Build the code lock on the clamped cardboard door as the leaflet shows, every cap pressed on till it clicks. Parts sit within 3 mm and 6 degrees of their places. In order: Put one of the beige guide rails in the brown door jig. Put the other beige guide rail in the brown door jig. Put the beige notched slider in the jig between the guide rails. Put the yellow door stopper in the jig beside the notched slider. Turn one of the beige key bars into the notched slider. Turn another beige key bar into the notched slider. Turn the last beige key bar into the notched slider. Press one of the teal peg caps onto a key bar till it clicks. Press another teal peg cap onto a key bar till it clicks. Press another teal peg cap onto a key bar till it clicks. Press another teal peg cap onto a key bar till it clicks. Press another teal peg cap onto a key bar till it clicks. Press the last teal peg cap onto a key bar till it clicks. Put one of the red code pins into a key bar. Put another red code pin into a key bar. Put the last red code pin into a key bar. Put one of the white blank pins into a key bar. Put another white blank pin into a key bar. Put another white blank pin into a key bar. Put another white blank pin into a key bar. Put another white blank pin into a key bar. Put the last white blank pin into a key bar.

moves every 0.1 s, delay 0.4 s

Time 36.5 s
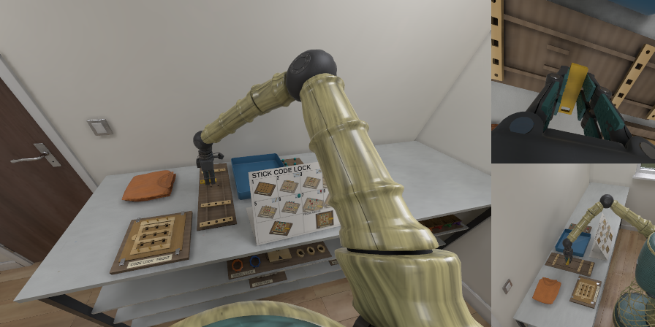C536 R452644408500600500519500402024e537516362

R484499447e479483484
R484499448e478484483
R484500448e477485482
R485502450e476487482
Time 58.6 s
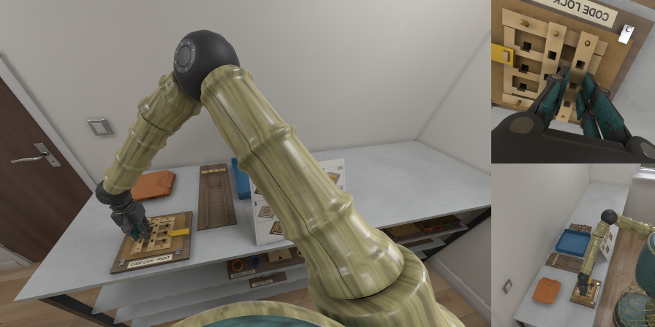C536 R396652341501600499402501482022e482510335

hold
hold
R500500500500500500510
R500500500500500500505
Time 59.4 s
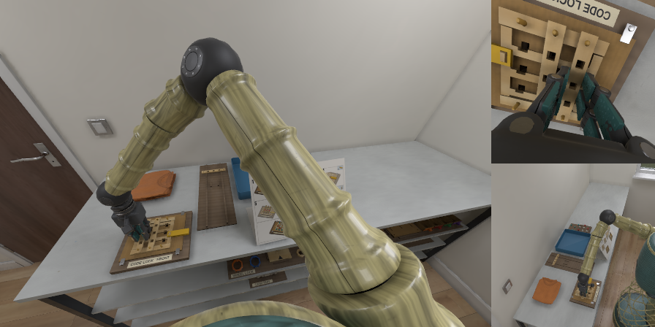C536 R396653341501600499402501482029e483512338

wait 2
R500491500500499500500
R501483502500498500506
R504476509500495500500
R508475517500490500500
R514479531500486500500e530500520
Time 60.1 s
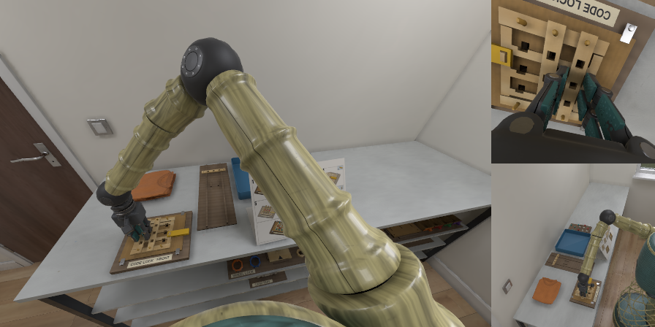C536 R396652341501600499402501482027e483512338

R518486542500484500500e534507526
R520492546500483500500e533512527
R520496546500482500500
R520499545500482500500
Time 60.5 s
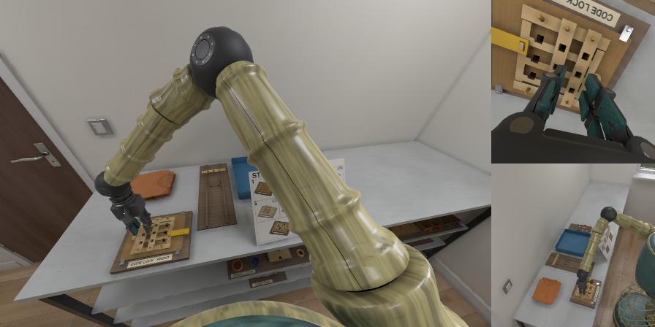C536 R398643345501600499404501474033e489508340

R519500545501482500500
R519500543501482500500e526517519
R519499542500482500500
R519500542500482500500
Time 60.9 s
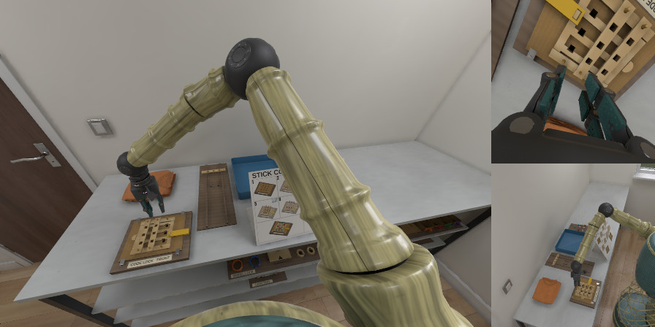C536 R406639363501600499413500450033e503513351

R519500544501482500500
R519501542501482500500e522519515
R519500542501483500500
R519500542500483500500
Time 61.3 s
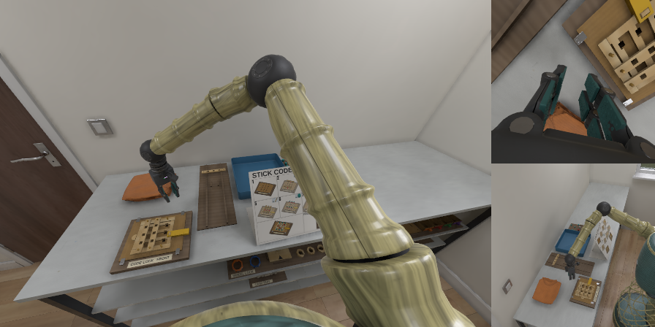C536 R414639382501600499430500428033e515520359

R518500542500482501500
R519500543501482500500
R520500544501482500500e513520510
R520500544501482500500e513522510
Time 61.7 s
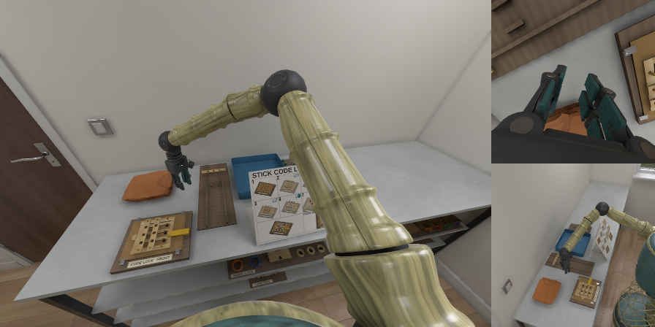C536 R423639401501600500452500412033e524528366

R520502544500482500500
R519505544501483500500
R518509542501484500500
R514515533501486500500
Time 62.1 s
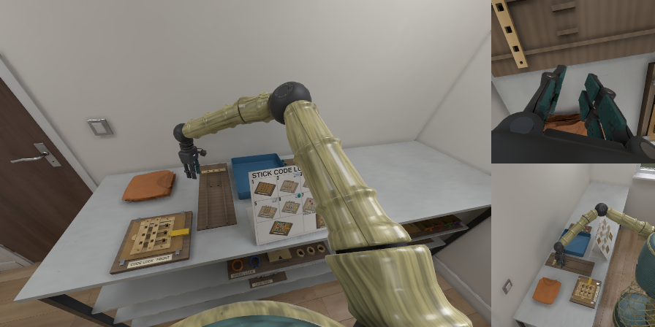C536 R431639420500600500477500403033e531537370

R510518524501489500500
R505518514501492500500e500520504
R502516507501494500500e500516503
R501512503501496500500e500510502
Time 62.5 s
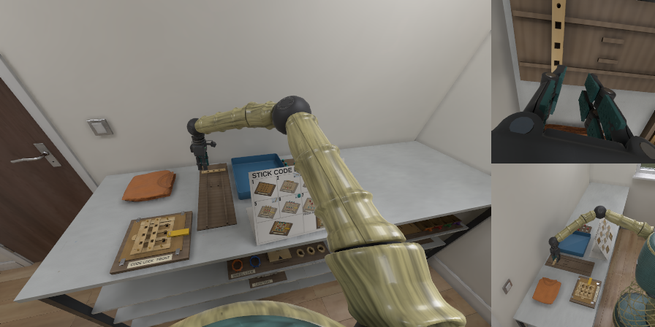C536 R440641439500600499503499400033e533546373

R500507501500498500500e498503500
R499503499500499500500
hold
hold
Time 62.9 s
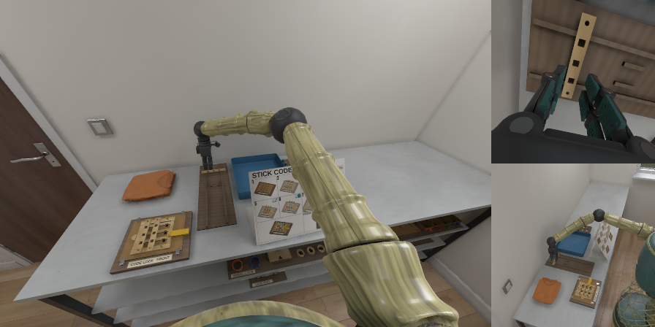C536 R443649446500600500517500401033e533555375

hold
R500502500
R499505499
R499509499
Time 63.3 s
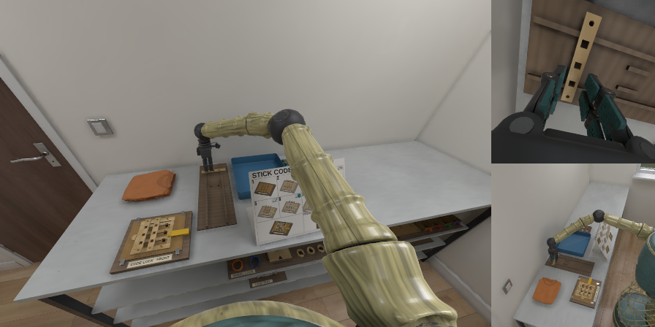C536 R443651447500600500519500402033e532556375

R500510500
R500509500
R500507500
R500505500
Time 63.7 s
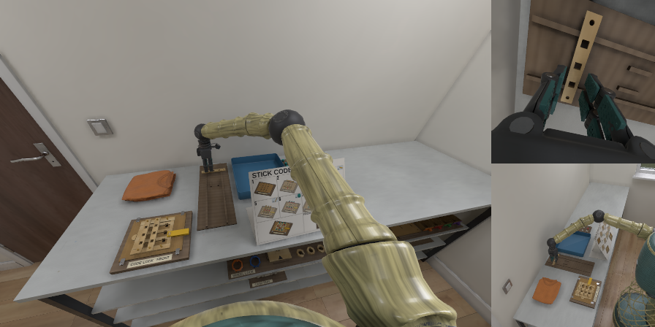C536 R443652446500600500519500402033e532556375

R500503500
hold
R500500500500500500468
hold
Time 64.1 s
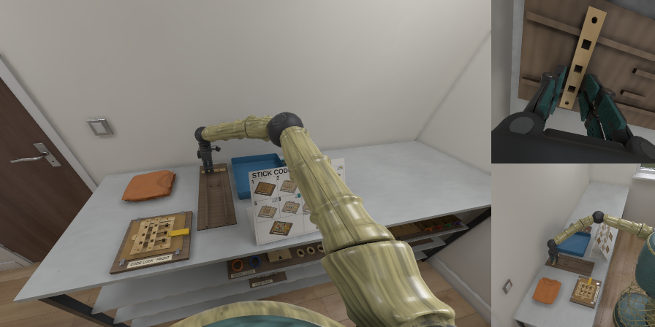C536 R443656447500600500519500402033e531558375

hold
hold
hold
hold
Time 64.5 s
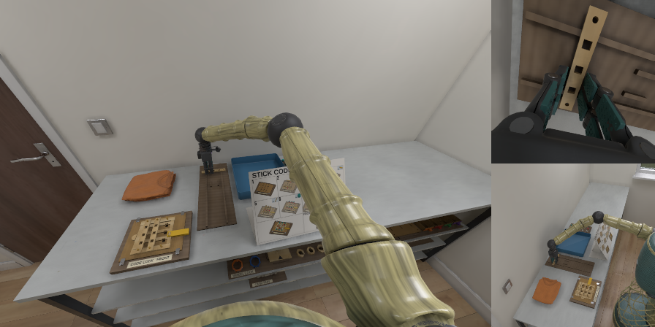C536 R443657447500600500519500402021e531559375

R499491499500501500500
R499482498500503500500e504491499
R498474491500507500500e507483498
R495472482500512500500e506475496
R491475472500516500500e506471494
R488481464500517500500e505473494
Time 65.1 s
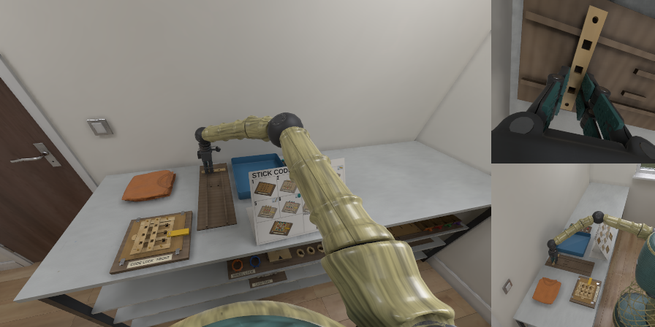C536 R443656446500600500518500402022e531558375

R488488461499517500500
R489493460499518500500
R488496460499518500500
R488497461499518500500e495481493
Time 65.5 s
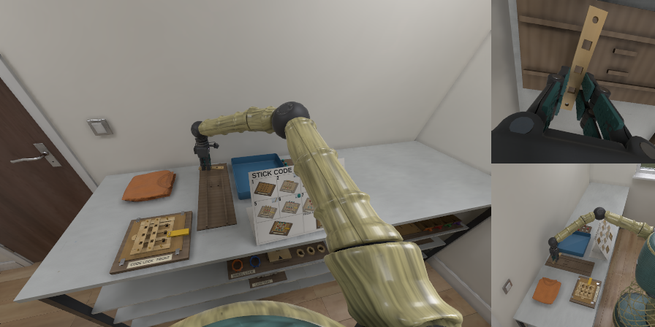C536 R441645439500600500501500400022e534548374

R488499461499518499500e494483493
R489500462499517500500e492482492
R489499463500517500500e491481491
R489499462500518500500e489483491
